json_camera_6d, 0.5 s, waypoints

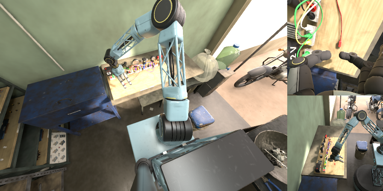R -221 -181 963, 8 39 92, 58 73 -36, 20, tips 0 -23 158, 30 125 157, 0 21 160, -30 125 157. Camera 855, 0 -51 -86
{"arm": {"position": [-0.221, -0.181, 0.963], "rotation": [0.807, -0.567, 0.166, 0.585, 0.728, -0.357], "gripper": 0.020, "thumb": [0.000, -0.023, 0.158], "index": [0.030, 0.125, 0.157], "middle": [0.000, 0.021, 0.160], "ring": [-0.030, 0.125, 0.157]}}

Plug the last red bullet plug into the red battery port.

{"arm": {"position": [-0.202, -0.155, 0.986], "rotation": [0.859, -0.365, 0.360, 0.503, 0.735, -0.456], "gripper": 0.020, "thumb": [0.000, -0.023, 0.158], "index": [0.030, 0.125, 0.157], "middle": [0.000, 0.020, 0.160], "ring": [-0.030, 0.125, 0.157]}}
